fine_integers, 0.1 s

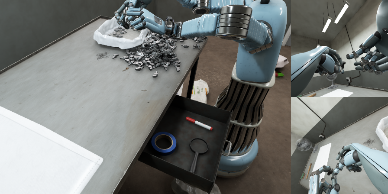R 608 356 450, -40 90 -20, 83 25 -50, 41, tips 16 60 127, 26 118 127, 6 118 127, -9 63 71, -20 61 63. L 578 410 440, 83 24 -50, -31 -54 -78, 13, tips 16 -73 126, 25 -102 127, 7 -103 127, -10 -64 58, -22 -62 51. Camera 128 1111 776, 34 -66 -67, -89 -45 -1
60754,35562,44961,-13439,-11912,-4462,4147,1630,6033,12722,2579,11826,12733,643,11834,12715,-927,6291,7142,-2047,6079,6279,57788,40950,44033,-20752,9232,-10003,1312,1579,-7296,12583,2541,-10222,12705,667,-10293,12699,-964,-6445,5775,-2188,-6216,5129

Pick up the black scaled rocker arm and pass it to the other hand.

60912,35576,44850,-13483,-11848,-4393,4136,1630,5946,12712,2577,11825,12734,641,11853,12719,-956,6303,7220,-1973,6087,6231,57930,40975,43971,-20875,9171,-9891,0,1669,-8163,12264,2452,-9674,12591,634,-9724,12540,-985,-6475,5748,-2104,-6187,5156
